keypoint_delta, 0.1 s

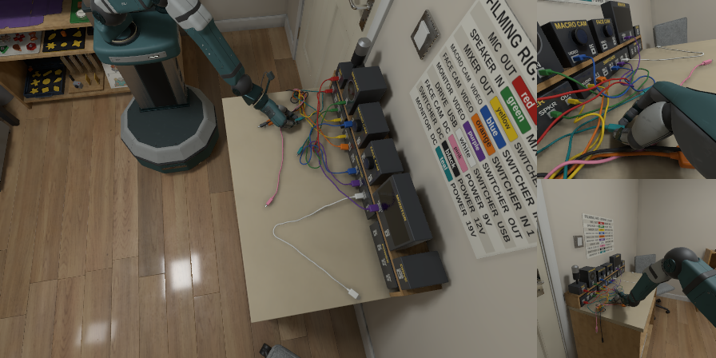R 138 979 639, 78 59 20, 25 0 -97, 0, tips 16 35 124, 16 56 126, 7 44 63. Base. Camera 996, 3 92 38, 100 -4 0

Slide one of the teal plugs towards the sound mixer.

R501500501500500500500500500t500511496i502488496m500501500 B500500500
